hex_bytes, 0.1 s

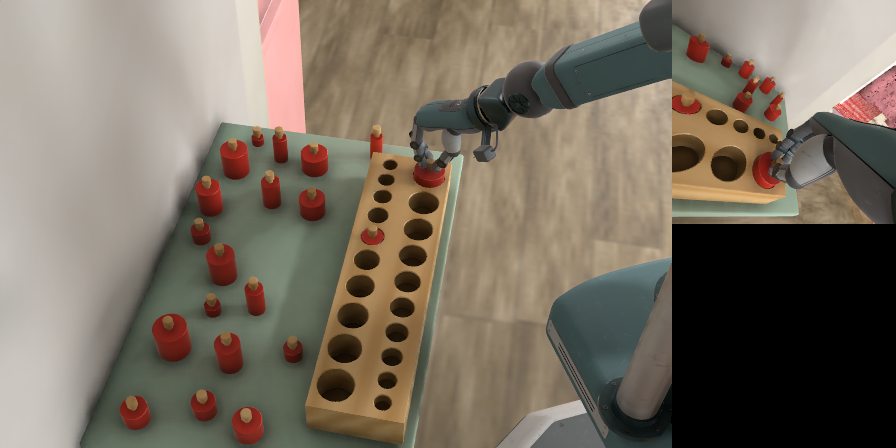R 131 969 986, -8 100 5, -79 -10 61, 4, tips 16 36 124, 24 55 125, 7 56 125. Base. Camera 1062, -1 75 66, 100 2 0

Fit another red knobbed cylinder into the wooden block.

7F97F882A800800800FFF800800800800800800800800800800800800
